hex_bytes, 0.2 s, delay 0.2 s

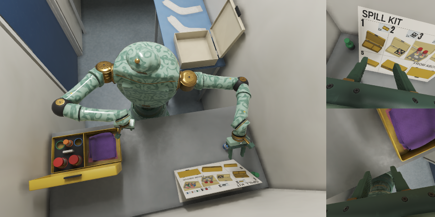R -144 1120 309, 1 100 -1, -100 1 7, 46. L 477 1038 142, 14 76 -64, -98 3 -19, 60. Base. Camera 1304, 6 93 37, 100 -7 0

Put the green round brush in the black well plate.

80080080080080080095D90A5E491D8278247C580C800800800
